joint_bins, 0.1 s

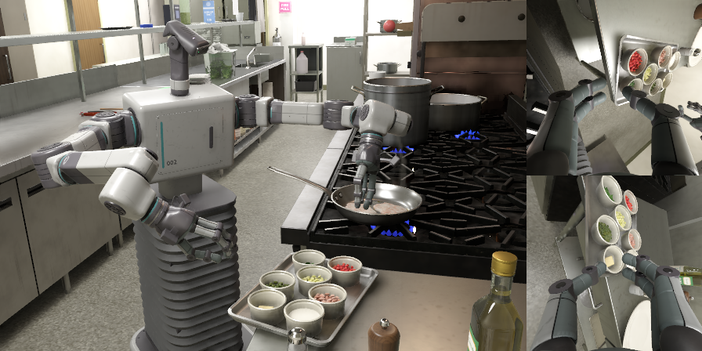R joints 96 41 -76 64 120 -66 -25, 786 -235 1048, 28 71 -64, 63 36 68, 21, tips 0 -20 145, 12 19 147, -12 19 147. L joints 98 39 -81 60 -75 73 -43, 746 192 1053, 27 -45 -85, 42 -74 53, 22, tips 0 20 146, 12 -19 147, -12 -19 147. Torso joints 225. Camera 1647 -644 1521, -81 49 -31, 53 85 -3

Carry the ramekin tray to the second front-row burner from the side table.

128 128 129 126 129 128 128 45 128 128 128 128 128 128 128 128 128 128 115 128 108 128 127 120 46 128 128 128 128 128 128 128 128 128 128
